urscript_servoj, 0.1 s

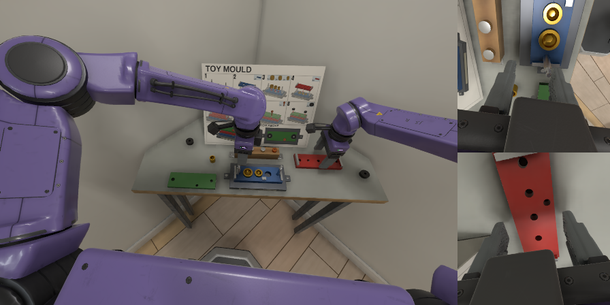R joints 116 52 46 98 82 78 -78, 516 -295 865, 0 0 -100, -100 -6 0, 71. L joints 119 14 62 100 -41 -79 3, 445 -5 937, 1 0 -100, -100 5 -1, 44. Torso joints 719. Base. Camera 120 7 1423, 56 6 -83, 11 -99 0
servoj([2.0291, 0.9069, 0.8097, 1.7189, 1.4272, 1.3669, -1.3667]) # right
rq_move(63) # right
servoj([2.0840, 0.2357, 1.0745, 1.7376, -0.7156, -1.3767, 0.0480]) # left
rq_move(135) # left
set_torso([0.719])
set_base([0.000, 0.000, 0.0000])

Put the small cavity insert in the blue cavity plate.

servoj([2.0297, 0.9077, 0.8093, 1.7196, 1.4265, 1.3669, -1.3666]) # right
servoj([2.0784, 0.3921, 1.0064, 1.7921, -0.7676, -1.3627, -0.0002]) # left
rq_move(143) # left
set_base([0.000, 0.000, 0.0001])
